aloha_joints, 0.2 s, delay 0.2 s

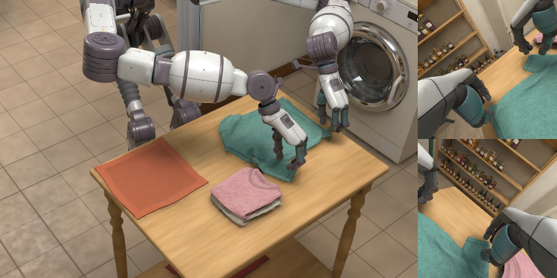R joints 133 21 -101 85 -111 57 -128, 886 80 862, 0 -2 -100, 93 36 -1, 26, tips 21 35 153, 30 81 155, 6 82 154. L joints 105 59 -65 109 54 -76 51, 800 293 855, 0 0 -100, -100 -4 0, 26, tips 21 -34 153, 30 -81 155, 6 -81 155. Torso joints 282. Base. Camera 1913 -742 2073, -66 36 -66, 45 89 3
[1.841, 1.028, -1.136, 1.901, 0.947, -1.325, 0.884, 0.22, 0.021, -0.034, 0.153, 0.030, -0.081, 0.155, 0.006, -0.081, 0.155, 2.328, 0.370, -1.764, 1.485, -1.939, 0.998, -2.239, 0.22, 0.021, 0.035, 0.153, 0.030, 0.081, 0.155, 0.006, 0.082, 0.154, 0.282, 0.000, 0.000, 0.000]

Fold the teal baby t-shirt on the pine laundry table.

[1.808, 1.003, -1.149, 1.909, 0.863, -1.365, 1.012, 0.22, 0.021, -0.034, 0.153, 0.030, -0.081, 0.155, 0.006, -0.081, 0.155, 2.276, 0.362, -1.768, 1.425, -1.931, 0.918, -2.354, 0.22, 0.021, 0.035, 0.153, 0.030, 0.081, 0.155, 0.006, 0.082, 0.154, 0.282, 0.000, 0.000, 0.000]
